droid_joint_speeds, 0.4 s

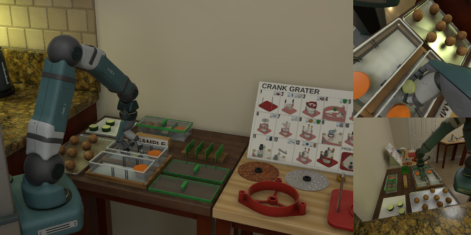R joints -32 16 115 48 -98, 426 189 44, 39 -46 -80, -52 60 -60, 22, tips 15 25 124, 15 79 125, 6 45 65. Torso joints 487. Base. Camera -136 -1217 797, 43 82 -38, 89 -46 -1

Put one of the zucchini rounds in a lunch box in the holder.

[0.00, 0.00, 0.00, 0.00, 0.00, 0.68, 0.000, 0.000, 0.000, -0.002, 0.020, 0.000, 0.000, 0.000, 0.000, 0.000, 0.000, 0.000, 0.000]
